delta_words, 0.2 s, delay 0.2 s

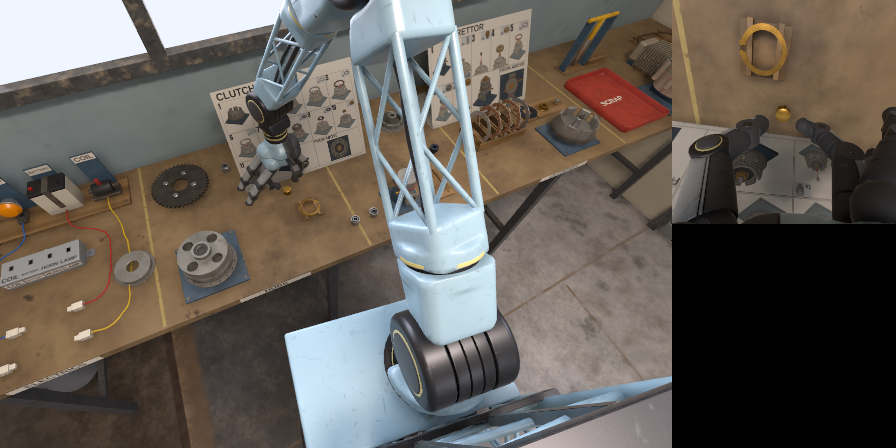R -153 774 639, 0 100 0, -87 0 -50, 36, tips 0 -33 176, 30 124 157, 0 26 178, -30 125 157. Camera 835, 0 85 53, 100 0 0

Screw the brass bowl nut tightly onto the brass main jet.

R down 7 tipaway 0 close 1t500502500i500501500m500501500r500500500
